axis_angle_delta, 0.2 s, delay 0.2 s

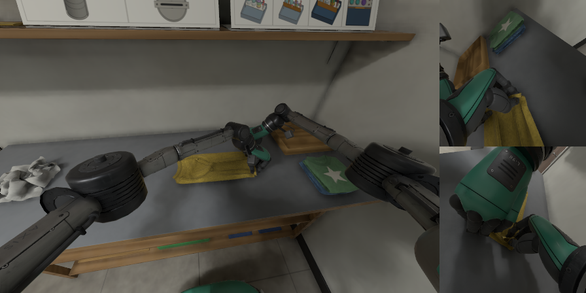R 595 -222 817, 0 6 -100, 3 100 6, 0, tips 14 48 123, 26 55 125, 3 54 125, -12 50 122, -28 52 109. L 491 -222 816, 0 4 -100, -4 100 4, 0, tips 14 -34 124, 22 -47 125, 3 -47 126, -13 -47 121, -27 -49 110. Base. Head -9 34. Camera 149 -13 1284, 73 -12 -68, -15 -99 2

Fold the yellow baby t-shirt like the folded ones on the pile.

right position: 0.1 0.2 0.9; rotation: -0.69 0.23 0.68 0.7; thumb: 0.6 3.0 -1.8; index: -0.6 -1.7 -0.8; middle: 0.2 -1.1 -0.5; ring: 0.0 0.0 0.0; little: 0.0 0.0 0.0
left position: 0.0 0.2 0.9; rotation: -0.92 0.38 -0.03 0.4; thumb: 0.5 -3.6 -1.7; index: -0.4 1.9 -1.0; middle: 0.2 1.0 -0.6; ring: 0.0 -0.1 0.0; little: 0.0 0.0 0.0
base: 0.0 0.0 0.0
head: -0.1 0.0
